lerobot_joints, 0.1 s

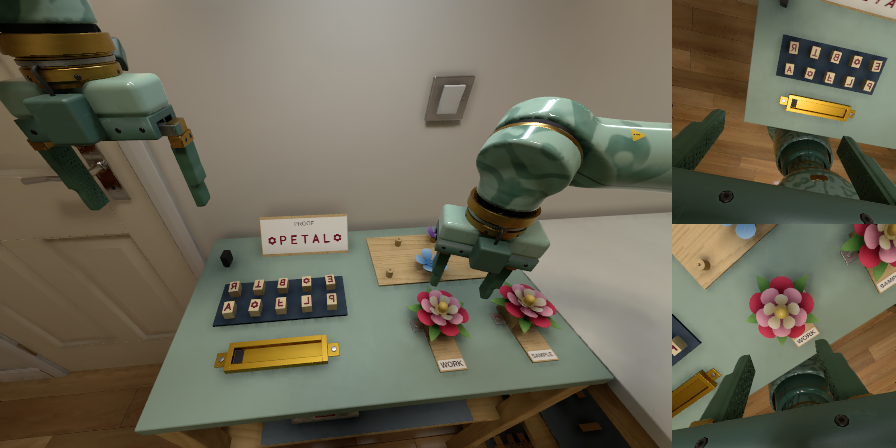R joints 130 66 -103 135 -111 110 -115, 378 -258 163, 1 0 -100, -53 -85 0, 60. L joints 139 31 -98 93 163 -123 95, 490 137 309, 0 0 -100, -18 -98 0, 110. Torso joints 221. Base. Camera 202 -20 465, 75 -18 -63, -24 -97 0
{"right_j1.pos": 129.6, "right_j2.pos": 65.9, "right_j3.pos": -102.5, "right_j4.pos": 135.3, "right_j5.pos": -110.6, "right_j6.pos": 110.2, "right_j7.pos": -115.0, "right_grip.pos": 55, "left_j1.pos": 138.8, "left_j2.pos": 30.7, "left_j3.pos": -97.9, "left_j4.pos": 92.9, "left_j5.pos": 163.1, "left_j6.pos": -122.6, "left_j7.pos": 94.9, "left_grip.pos": 100, "t1.pos": 221.0, "forward.pos": 0.0, "left.pos": 0.0, "turn_left.pos": 0.0}

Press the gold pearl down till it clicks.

{"right_j1.pos": 130.7, "right_j2.pos": 65.4, "right_j3.pos": -101.3, "right_j4.pos": 135.8, "right_j5.pos": -109.2, "right_j6.pos": 111.6, "right_j7.pos": -114.6, "right_grip.pos": 55, "left_j1.pos": 138.7, "left_j2.pos": 30.6, "left_j3.pos": -97.9, "left_j4.pos": 92.9, "left_j5.pos": 163.1, "left_j6.pos": -122.6, "left_j7.pos": 94.8, "left_grip.pos": 100, "t1.pos": 221.0, "forward.pos": 0.0, "left.pos": 0.0, "turn_left.pos": 0.0}
